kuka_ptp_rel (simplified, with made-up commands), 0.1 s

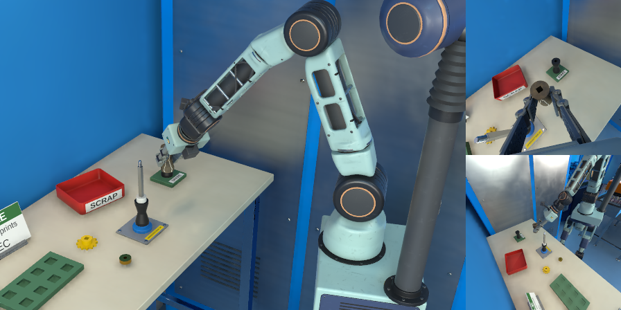R joints 6 17 -11 125 -84 19 -68, 516 -250 1018, 43 -51 -74, -77 -64 -1, 30. Torso joints 370. Base. Camera 133 1187 1865, 13 -86 -49, -99 -17 4

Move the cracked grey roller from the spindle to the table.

PTP_REL {A1 0.92, A2 3.13, A3 0.04, A4 0.31, A5 -9.29, A6 0.29, A7 10.64}
GRIP(20.8)
